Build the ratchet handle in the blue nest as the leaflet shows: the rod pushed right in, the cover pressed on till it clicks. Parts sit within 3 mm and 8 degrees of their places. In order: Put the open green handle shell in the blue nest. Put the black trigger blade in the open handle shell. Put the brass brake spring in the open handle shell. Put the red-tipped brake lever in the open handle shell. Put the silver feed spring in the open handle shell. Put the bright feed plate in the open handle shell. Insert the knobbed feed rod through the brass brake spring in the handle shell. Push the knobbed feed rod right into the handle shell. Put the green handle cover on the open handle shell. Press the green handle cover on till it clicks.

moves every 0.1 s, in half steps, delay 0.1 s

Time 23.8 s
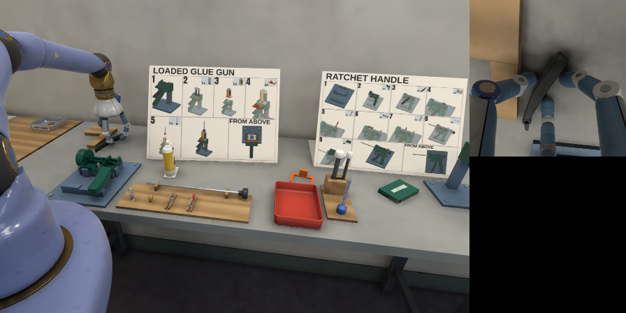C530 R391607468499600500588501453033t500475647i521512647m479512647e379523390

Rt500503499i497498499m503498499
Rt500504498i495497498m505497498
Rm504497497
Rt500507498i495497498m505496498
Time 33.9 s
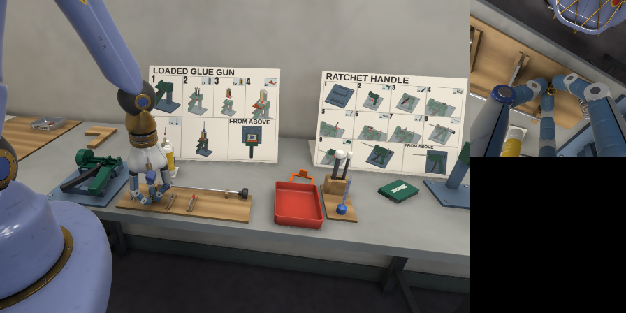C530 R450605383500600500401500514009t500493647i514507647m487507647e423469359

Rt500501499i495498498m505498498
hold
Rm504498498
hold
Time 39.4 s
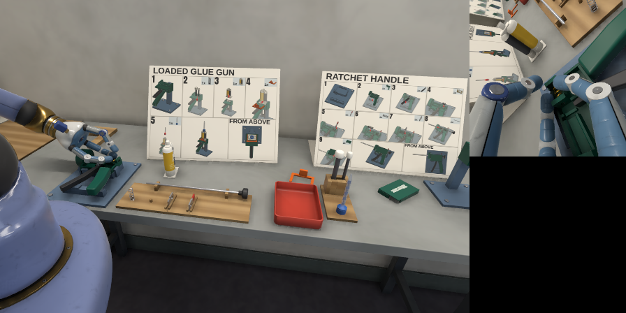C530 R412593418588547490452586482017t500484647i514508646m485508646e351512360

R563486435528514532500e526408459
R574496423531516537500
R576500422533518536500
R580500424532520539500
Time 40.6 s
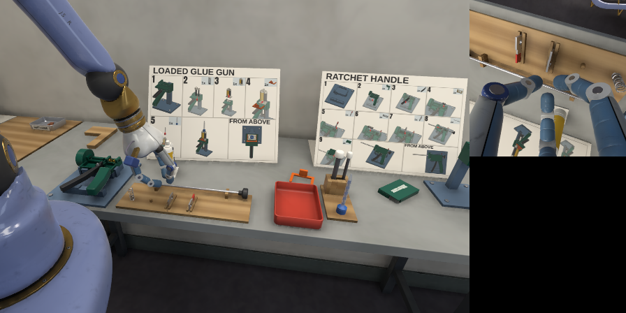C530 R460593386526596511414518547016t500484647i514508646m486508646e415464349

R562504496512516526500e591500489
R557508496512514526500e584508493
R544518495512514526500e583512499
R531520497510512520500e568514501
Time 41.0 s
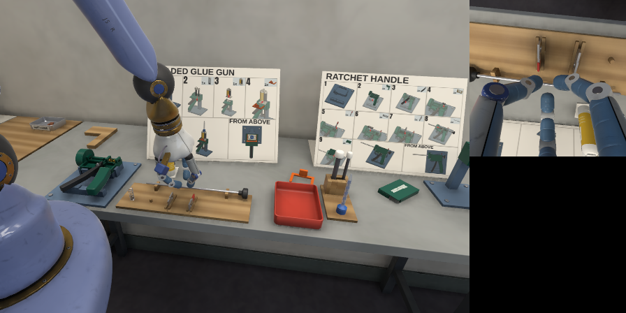C530 R472595386509598517418498557016t500484647i514508646m486508646e434465348

R515512497507506510500e535508499
hold
hold
hold
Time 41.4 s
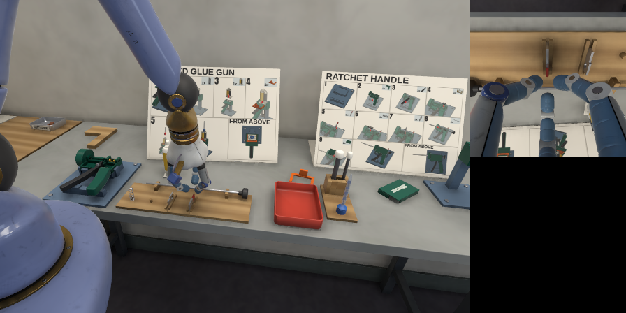C530 R475597385503598520421490560016t500484647i514508646m486508646e438466348

R502514499
R501528497501500502500
R499532498
R499526498
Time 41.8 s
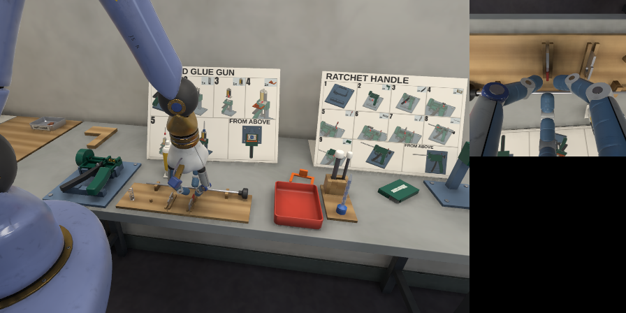C530 R475601385502598520421489560016t500484647i514508646m486508646e443468350

R499514498
R500504500
R500500500
Rt500503500i498499500m502499500
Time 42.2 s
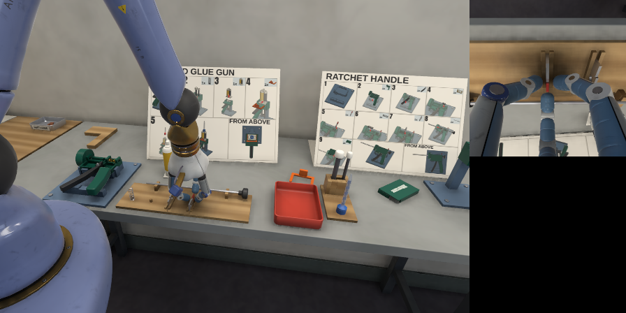C530 R475604385502598520421489560016t500484647i514508646m486508646e445469350

Rt500506500i496498500m504498500
hold
Rt500506500i496497500m504498500
Rt500506500i496497500m504498500
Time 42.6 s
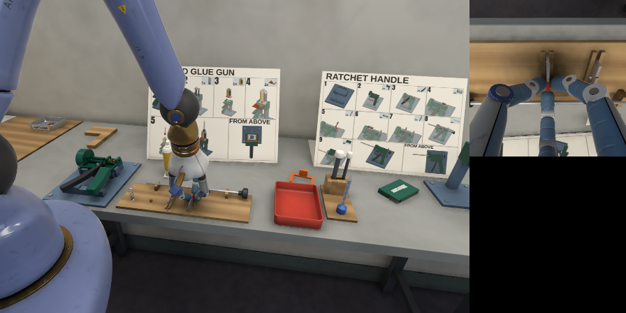C530 R475604385502598520421489560006t500490647i511506647m490506646e445469350

Rt500501499i496497500m504498500
Ri500500499m505497500
Rt500504498i497498498m501499499
Rt500507497i494496496m504498497
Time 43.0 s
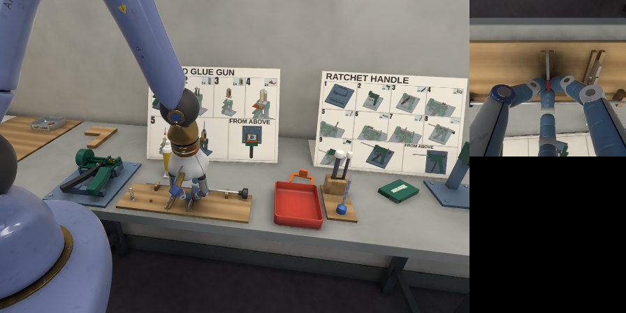C530 R475604385502598520421489560003t500490647i510506647m494504647e445469350

Rt500507498i494496497
hold
hold
R498478501m501499499
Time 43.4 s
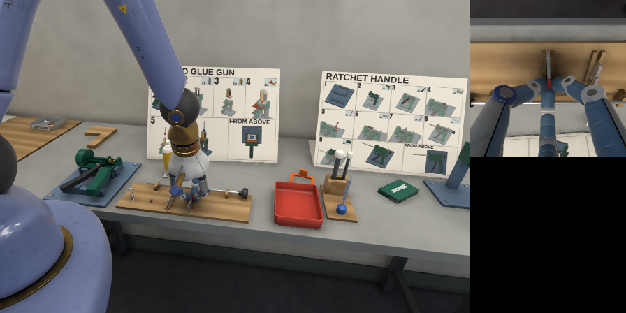C530 R475604385502598520421489560002t500491648i510507647m495503645e445469350

R496458500
R487450501
R477456505
R459464510497500499500
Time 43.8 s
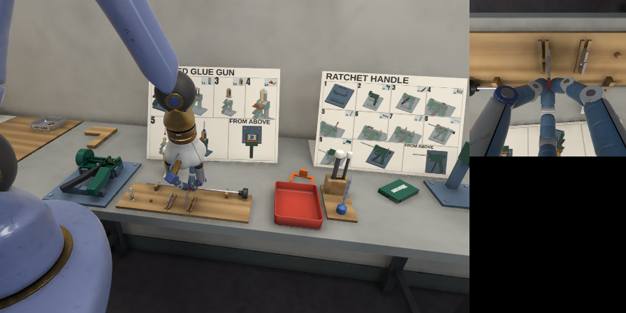C530 R472594386502598521421489560000t500493647i508506647m495503645e436464345

R442470514
R420482521496500500500
R406492528494500502500
R406498542
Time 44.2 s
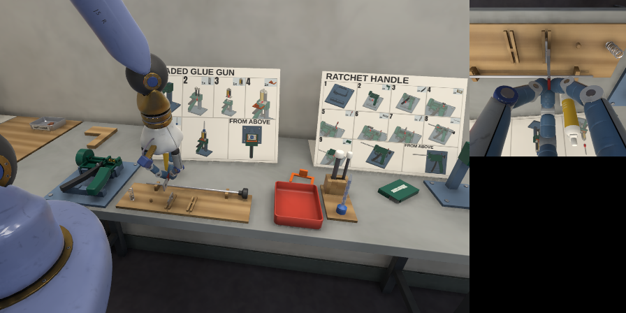C530 R455590390503598518421491560000t500493647i508506647m495503645e425461341

R413500554497498502500
R420500564495498503500
R425498575494500502500e459516543
R432498582e458520549
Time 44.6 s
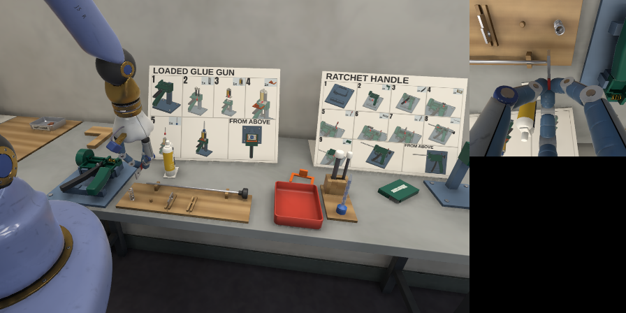C530 R437590403502599514420493560000t500493647i508506647m495503645e417463348

R437500584498500501500m502500499e462524551
R443502582497498502500
R446504578
R458508560498500501500
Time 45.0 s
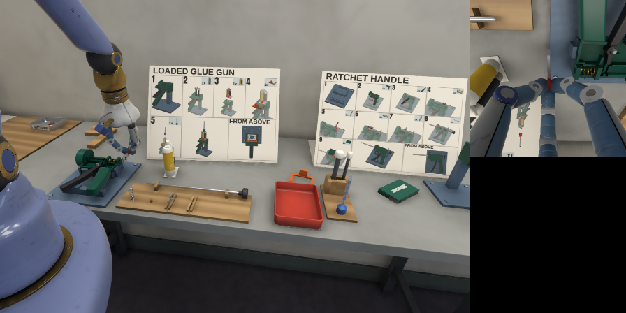C530 R423590421502599511420495560000t500493647i508506647m496504645e408469359

R473512539
R487510520
R497504507501500502500
hold
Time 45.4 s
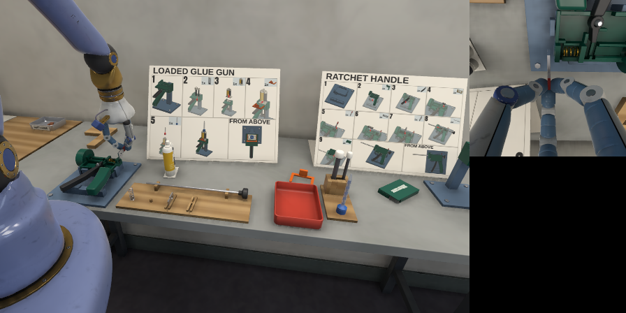C530 R419592427502599510420495560000t500493647i508506647m496504645e406472364

hold
R485502503493504500500
R473504506488508500500
R477508505491506501500
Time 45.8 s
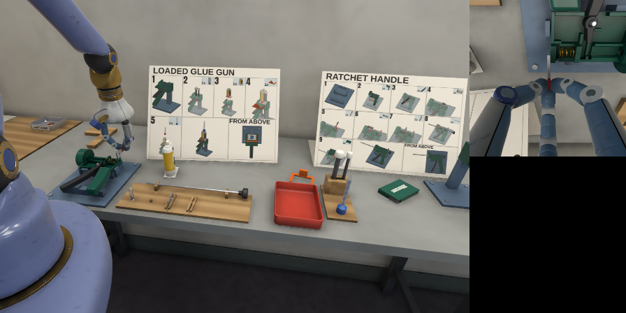C530 R416593427502600506422498562000t500493647i508506647m496504645e404474366

R494510502
R503508501
R504504500
R503506498
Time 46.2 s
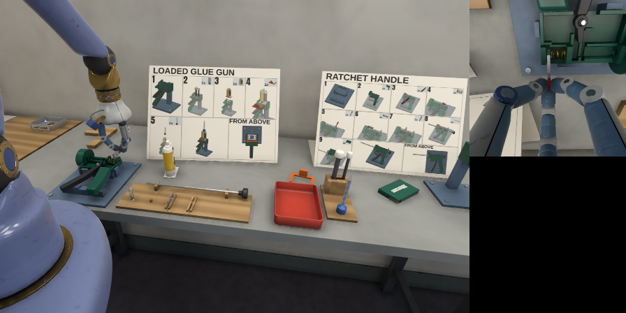C530 R416595427501600504423498563000t500493647i508506647m496504645e404475367

R502508499
R500510500
R499510498
R499508498
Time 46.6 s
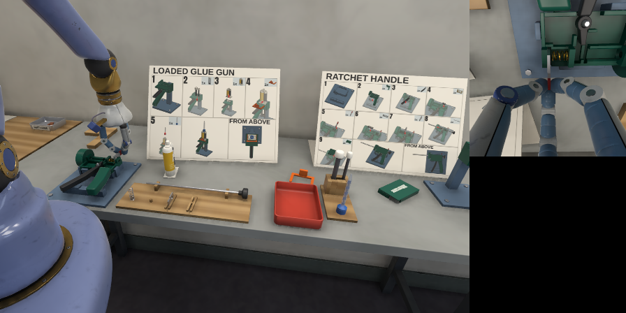C530 R416597427501600504423498563000t500493647i508506647m496504645e404476368

R499504498
R501506497
R499510498
R500506500
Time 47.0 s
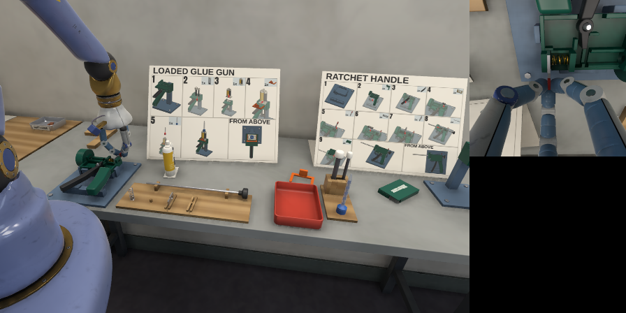C530 R416598427501600504423498563000t500493647i508506647m495504645e404477369

hold
hold
R500500500
Rt500503499i496497498m501499500
Rt500501500i499499500m501500500
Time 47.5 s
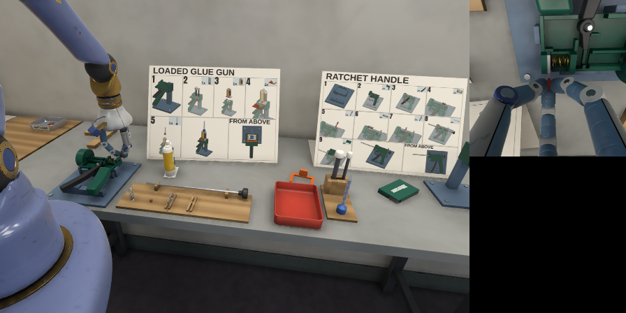C530 R416599427501600504423498563000t500493647i508506647m496504645e404477369

Rt500499500i501500500m499500500
Rt500499500i501500500m499501500
Rt500498500i502501500m498501500
Rt500497500i502501500m497502500
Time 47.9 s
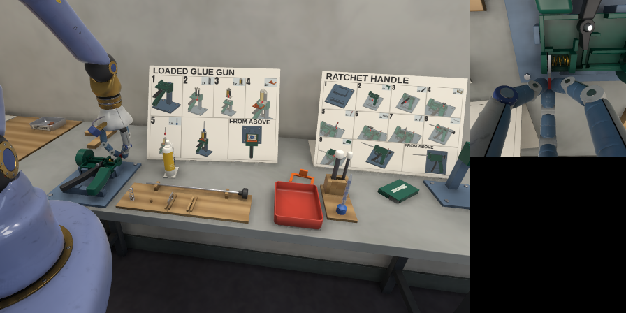C530 R416599427501600504423498563002t500491648i509507647m495504645e404477369

Rt500493499i505502499m495503500
Ri503501499m495502501
Ri502500500
Rt500499500i500499500m497501501
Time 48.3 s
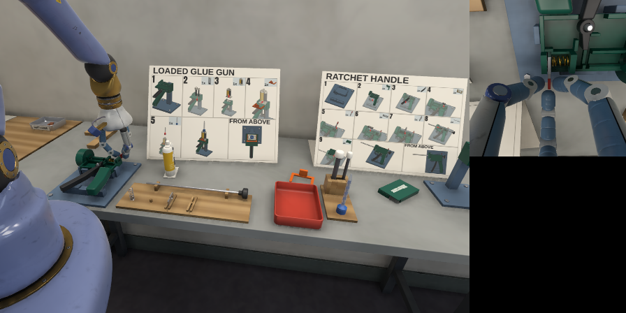C530 R416599427501600504423498563012t500485647i513509646m490506645e404477369

Rm498501501
Ri500499500
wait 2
R501476494
R506456484500504500500t500497500i502501500m497502500
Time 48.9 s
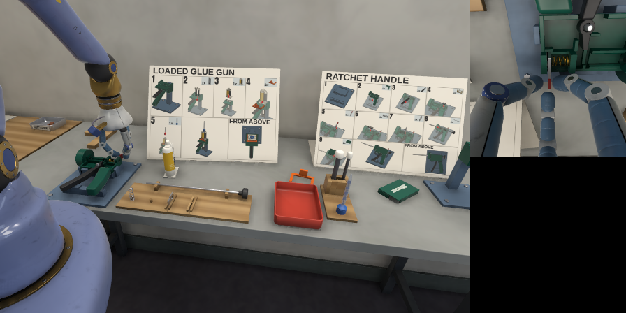C530 R416597426501600504423498563014t500485647i513508646m488507646e404475368

R519458459498514501500t500496500i503502500m496502500
R527472435498522501500t500497500
R533484419498526501500
R536494412496528500500
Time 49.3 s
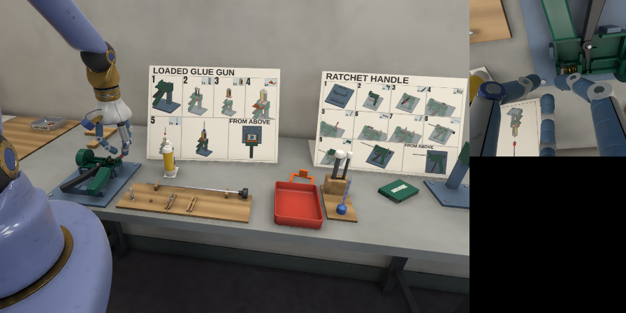C530 R421590414501600504433498574021t500481647i516509646m484509646e407468357

R538498411494528502500e513476454
R538500411496528500500
R536504412497530502500
R533508422497528502500
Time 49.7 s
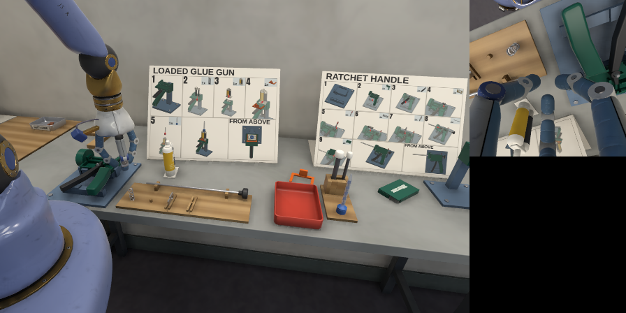C530 R430590394500600502450498587021t500481647i516509647m484509646e412463346

R525516443496522500500
R517520463497516499500
R506512484497510499500
R501504494
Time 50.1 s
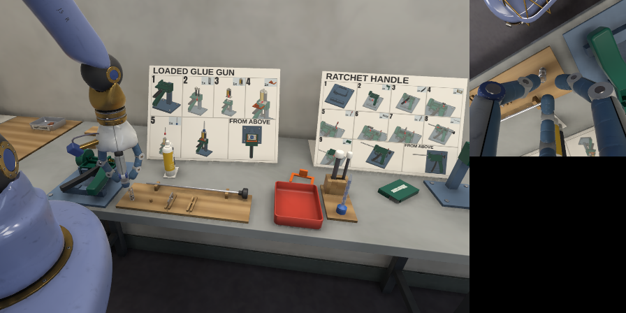C530 R434593385499600500462499593021t500481647i516509647m484509646e414462345

hold
hold
R501518502
R499536503
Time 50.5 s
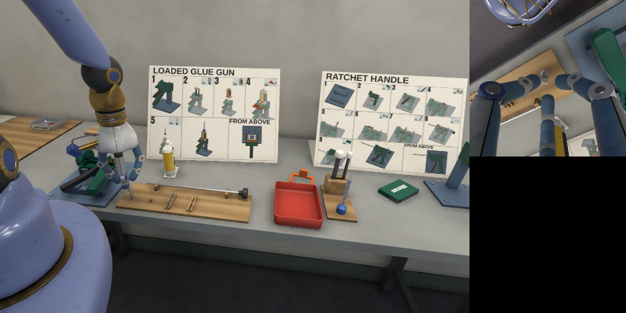C530 R434595385500600500462500593021t500481647i516509647m484509646e413463347

R499540503
R500534500503500501500
R502518499
R502506499
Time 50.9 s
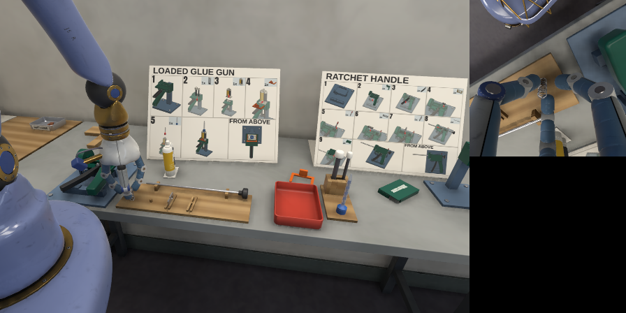C530 R434602385499600501462499593021t500481647i516509647m484509646e415466355

hold
Rt500503500i498499500m502499500
Rt500505500i496497500m504498500
Rt500505500
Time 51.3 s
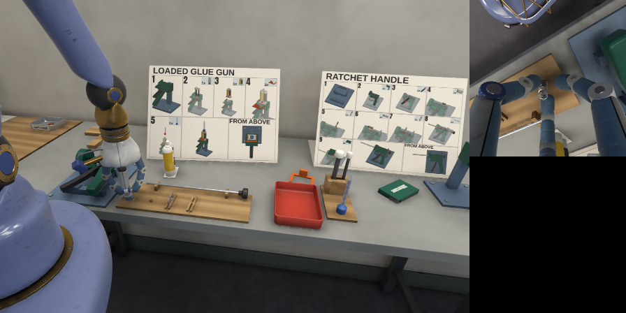C530 R434602385499600501462499593017t500484647i515509647m485509646e415466355

Rt500505500i496497500m504498500
Rt500501500i496498500m500499500
Ri495498500m499500500
Ri495498500
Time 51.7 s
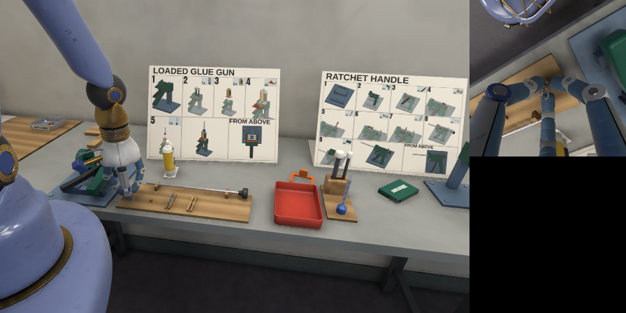C530 R434602385499600501462499593011t500486647i510506647m486508647e415466355

Ri495497500
Ri495497500
Rt500503498i498498498m504498498
hold
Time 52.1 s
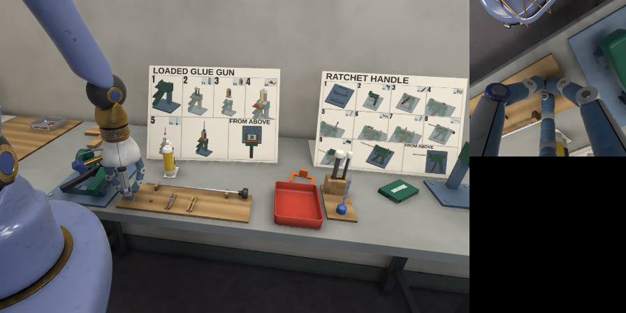C530 R434602385499600501462499593008t500486647i505503647m486508647e415466355

Rt500504499i499499498m504497498
Rm503497499
Ri498500499
hold
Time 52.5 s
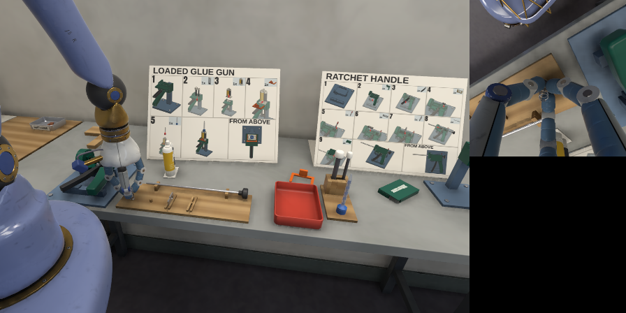C530 R434602385499600501462499593007t500488647i506503646m487509647e415466355

R498496501
R498478501
R498462504499500503500
R492458510501500509500
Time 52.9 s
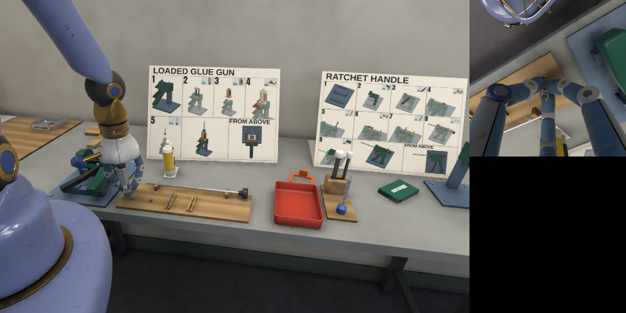C530 R433598386498600501462499593007t500488647i505503646m487509647e414464350

R484462520501500516500
R475470531502502525500
R463478543502504537500
R452488558505504549500
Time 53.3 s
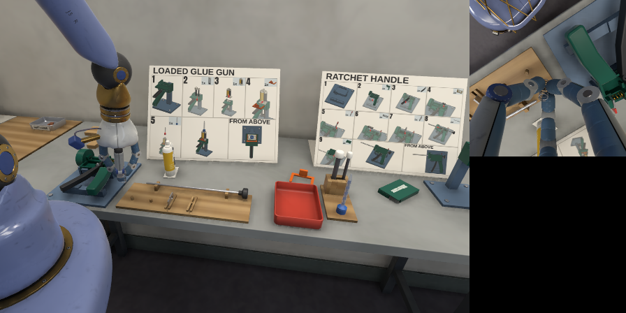C530 R427591392481598502465491593007t500488647i505503646m487509647e418463348

R443498570508504559500e530534576
R439502575508504564500
R439504575508504564500
R441506571509506561500
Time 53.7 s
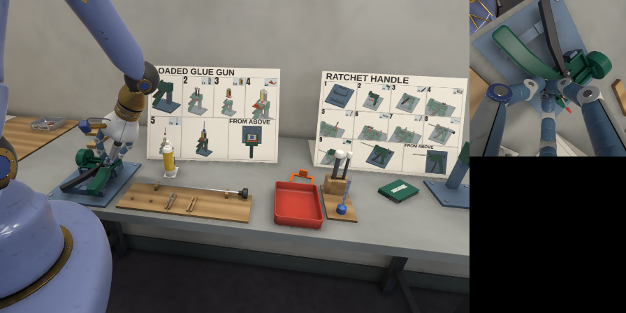C530 R413591408440580506475475593007t500488647i505503646m487509647e425473366

R444508568509506558500
R456506553507506548500
R469504537506504534500
R484502520505504518500
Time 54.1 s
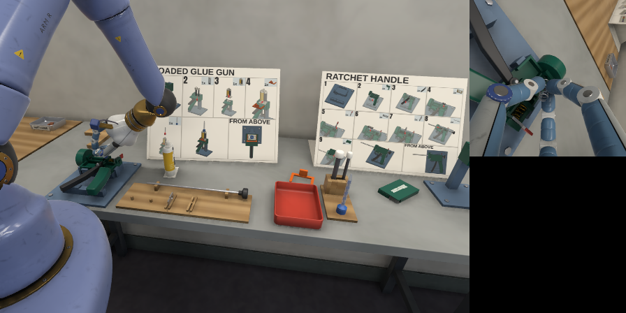C530 R402591419417555510488465593007t500488647i505503646m487509647e433486379

hold
hold
hold
hold
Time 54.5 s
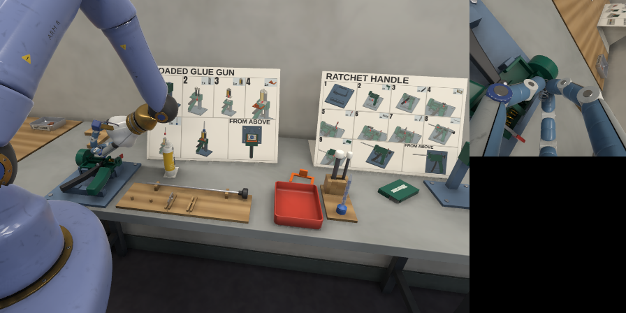C530 R401591420416552512491464593007t500488647i505503646m487509647e434487379

hold
R499502498
hold
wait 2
R498514501498500501500
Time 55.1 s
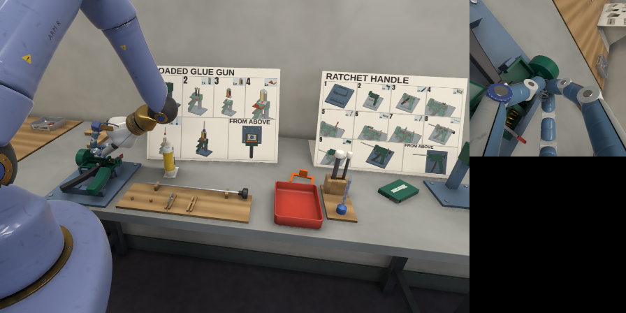C530 R401591420416552512491464593007t500488647i505503646m487509647e434487379

R497526499497500499500
R494524499
R492516498
R494510499
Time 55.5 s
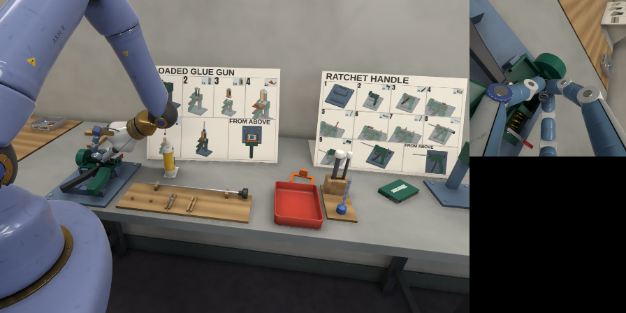C530 R400596420416553511491465593007t500488647i505503646m487509647e434490382

hold
hold
hold
Rt500501499i499500500m502498499
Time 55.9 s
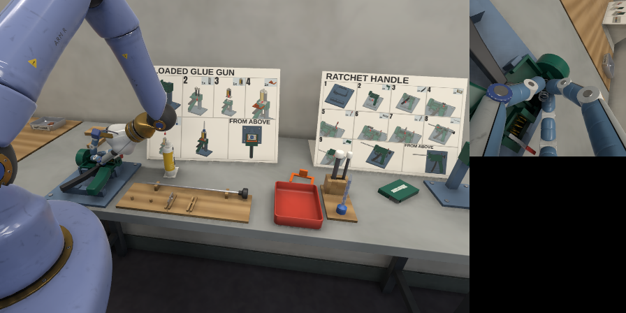C530 R400597420416553511491465593007t500488647i505503646m487509647e434490382

Rt500501500i499500500m501500500
Rt500499500i501501500m499501500
Rt500498500i502501500m498501500
Rt500497500i503501500m498501500
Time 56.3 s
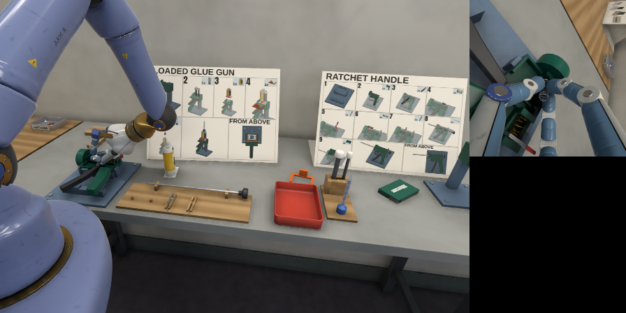C530 R400597420416553511491465593009t500486647i506504646m486510647e434490382

Rt500497500i503502500m497501500
hold
Rt500498500m497501500
Rt500498500
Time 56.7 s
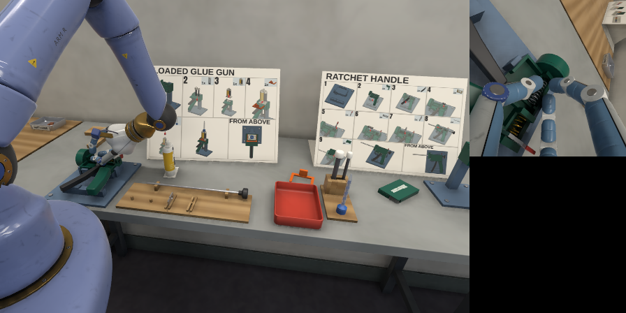C530 R400597420416553511491465593014t500484647i509506646m484511647e434490382

hold
Rt500498500m498500500
hold
Rt500497501
